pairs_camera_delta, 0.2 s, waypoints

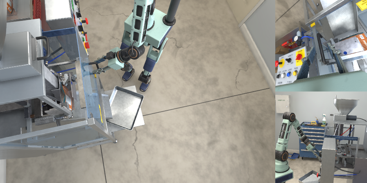R -229 -142 960, -79 18 58, -4 94 -34, 52. Camera 964, 6 -33 -94

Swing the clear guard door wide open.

position x=-2 y=+1 z=+0 grip=-24
